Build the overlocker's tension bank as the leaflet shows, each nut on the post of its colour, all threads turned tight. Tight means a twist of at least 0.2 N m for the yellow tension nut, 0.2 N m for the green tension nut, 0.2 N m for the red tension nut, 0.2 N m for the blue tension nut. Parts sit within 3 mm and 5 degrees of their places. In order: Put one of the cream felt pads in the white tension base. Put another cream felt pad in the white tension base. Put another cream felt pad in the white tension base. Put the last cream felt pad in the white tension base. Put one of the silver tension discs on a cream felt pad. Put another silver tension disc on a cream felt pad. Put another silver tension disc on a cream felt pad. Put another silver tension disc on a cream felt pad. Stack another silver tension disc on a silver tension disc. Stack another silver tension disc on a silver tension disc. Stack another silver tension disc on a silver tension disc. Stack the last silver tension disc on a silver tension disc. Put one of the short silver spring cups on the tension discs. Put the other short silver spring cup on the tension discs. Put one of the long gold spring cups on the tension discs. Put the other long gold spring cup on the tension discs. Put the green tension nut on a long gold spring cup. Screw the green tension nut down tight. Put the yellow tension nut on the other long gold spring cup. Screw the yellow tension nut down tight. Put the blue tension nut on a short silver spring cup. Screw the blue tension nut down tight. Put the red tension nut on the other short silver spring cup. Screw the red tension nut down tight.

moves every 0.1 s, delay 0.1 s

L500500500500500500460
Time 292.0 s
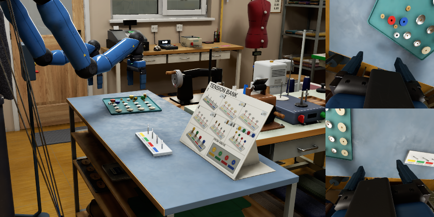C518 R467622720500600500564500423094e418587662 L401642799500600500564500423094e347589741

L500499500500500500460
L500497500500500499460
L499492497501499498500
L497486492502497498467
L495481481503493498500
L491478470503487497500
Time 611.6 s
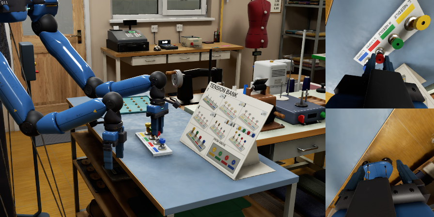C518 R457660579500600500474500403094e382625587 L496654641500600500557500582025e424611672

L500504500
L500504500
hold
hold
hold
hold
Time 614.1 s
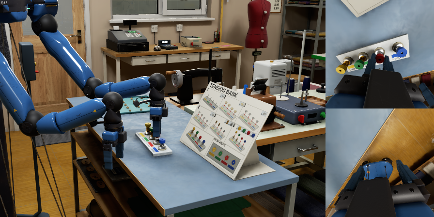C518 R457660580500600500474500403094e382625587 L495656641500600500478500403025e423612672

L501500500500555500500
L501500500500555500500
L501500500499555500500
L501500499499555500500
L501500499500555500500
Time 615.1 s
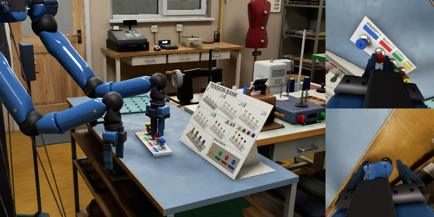C518 R457660580500600500474500403094e382625587 L496656641500600500426500568025e424612672

L500500498499555499500
L500500498499555500500
L499500499500551500510
L499500499500532500500
L499500499499511500500
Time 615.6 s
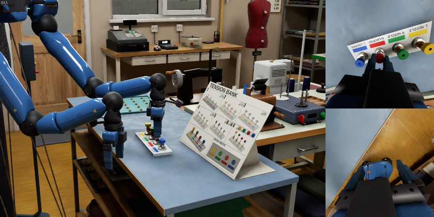C518 R457660580500600500474500403094e382625587 L496656641500600500515500599025e424611671

hold
hold
hold
L500500500500496500500
L500500501500476500500
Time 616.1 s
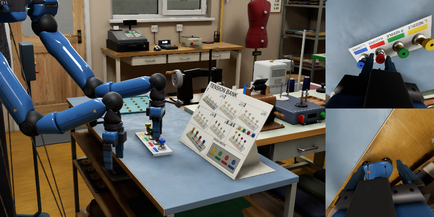C518 R457660579500600500474500403094e381625587 L496656641500600500518500598035e423612672

L499500501500455500500
L499500501500445500500
L499499500500444500500
L500499500500444500500
L500500500500444501500
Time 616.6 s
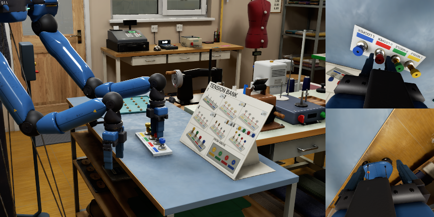C518 R457660579500600500474500403094e382625587 L496656641500600500436500577035e423612672

L500500500500443501500
L500499500500443500500
L500499500500444500500
L499500500500444500500
L500500500500443500500
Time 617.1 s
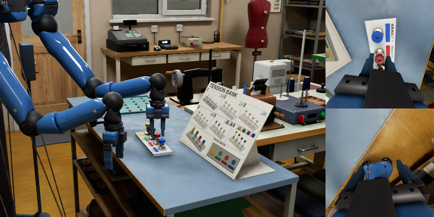C518 R457660579500600500474500403094e382625587 L496656641500600500402500480035e423612672

L500500500500443500500
L500499500500444500500
L499500500500444500500
L500500500500444500500
L500500500500443500500
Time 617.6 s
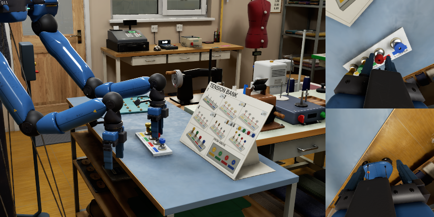C518 R457660579500600500474500403094e382625587 L496656641500600500471500404035e423612672

L500499500500443500500
L499499500500444500500
L500499500499444500500
L500500500499443500500
L500500501500444500500
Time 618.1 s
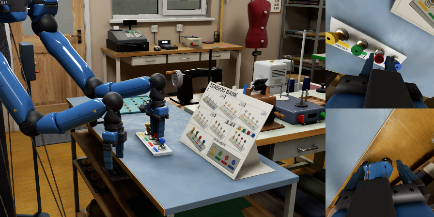C518 R457660579500600500474500403094e382625587 L496656641500600500571500429035e423612672

L499500501500444500500
L499500500500443500500
L500500500500444500500
L500499500500444500500
L500499500500447500485
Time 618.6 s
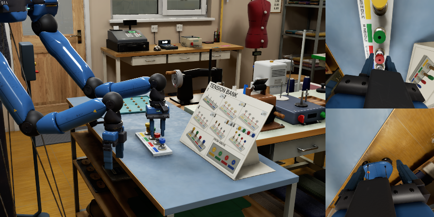C518 R457660579500600500474500403094e382625587 L496656641500600500596500528035e423612672

L500500500500467500500
L500500500500489500500
hold
hold
hold
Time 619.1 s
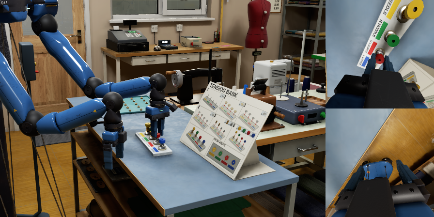C518 R457660579500600500474500403094e382625587 L496656641500600500577500564025e423612672

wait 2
L499499500500524500500
L499499500500548500500
L500499500500556500500
L500499500500556500500
L500499500500556500500
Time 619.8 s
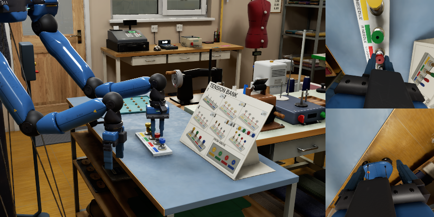C518 R457660579500600500474500403094e382625587 L496656641500600500600500501025e423612672

L500499500500556500500
L500499500500556500500
L500499500500557500500
L500499500500557500500
L500499500500557500500
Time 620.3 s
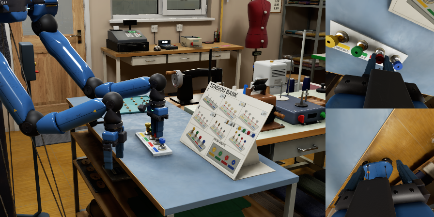C518 R457660580500600500474500403094e382625587 L496656641500600500549500413025e423612672

L500499500500556500500
L500499500500556500500
L500499500500557500500
L500499499500557500500
L500499499500556500500
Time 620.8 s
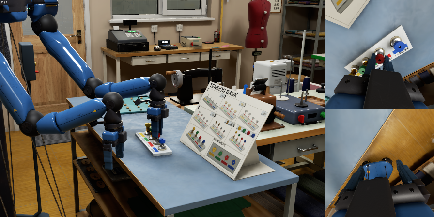C518 R457660580500600500474500403094e382625587 L496656641500600500446500416025e423612672

L500499499500556500500
L500499499500557500500
L500499499500557500500
L500499499500557500500
L500499499500556500500
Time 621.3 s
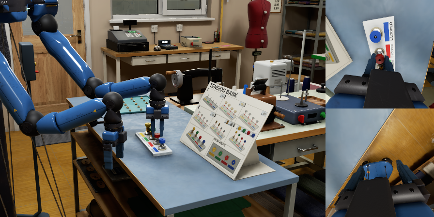C518 R457660580500600500474500403094e382625587 L496656641500600500400500507025e423612672

L500499499500556500500
L500499499500557500500
L500499499500557500500
L499499499500556500500
L499499499500556500500
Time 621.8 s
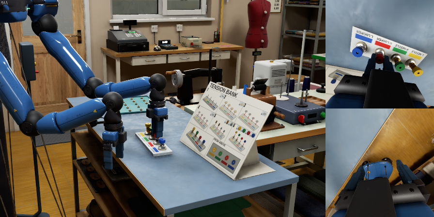C518 R457660580500600500474500403094e382625587 L496656641500600500459500591025e423612672

L499499499500553500510
L499499499500533500500
hold
L499499500500502501500
hold
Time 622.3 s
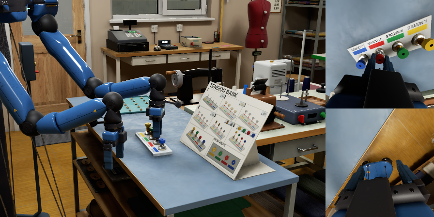C518 R457660580500600500474500403094e382625587 L496656641500600500519500598033e423612672

L500500500
L500501500500495500500
L500500500500476500500
L499500500500456500500
L500499500500447500500
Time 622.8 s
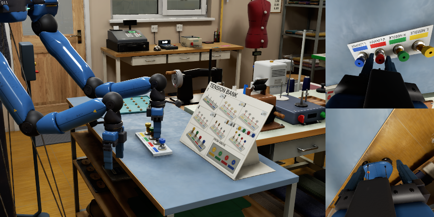C518 R457660579500600500474500403094e381625587 L496656641500600500495500600035e424612672

L500500500500446500500
L500500501500445500500
L499500501500445500500
L500499500500445500500
L500499500500445500500
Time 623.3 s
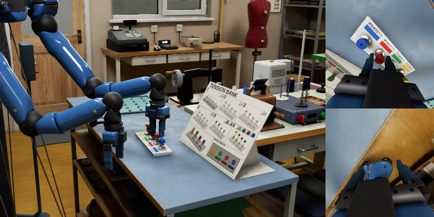C518 R457660579500600500474500403094e382625587 L496656641500600500411500546035e423612672

L500499500500446500500
L499500500500446500500
L499500500500445500500
L500500500500445501500
L500499500500446501500
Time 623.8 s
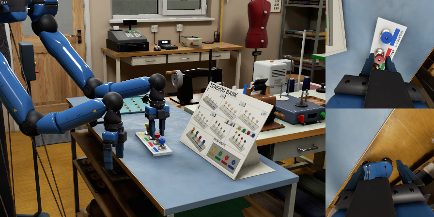C518 R457660579500600500474500403094e382625587 L496656641500600500416500446035e423612672

L500499500500445500500
L500500500500445500500
L500500500500445500500
L500499500500445500500
L499499500500446500500
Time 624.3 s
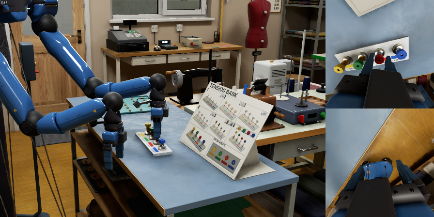C518 R457660579500600500474500403094e382625587 L496656641500600500504500400035e423612672

L499500500500446500500
L500500500500445500500
L500500500500445500500
L500500500500445500500
L500500500500445500500
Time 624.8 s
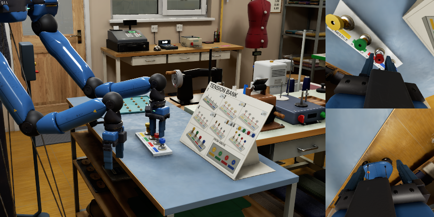C518 R457660579500600500474500403094e382625587 L496656641500600500588500453035e423612672

L500499500500445500500
L499499500500446500500
L499500500500449500485
L500500500500468500500
hold
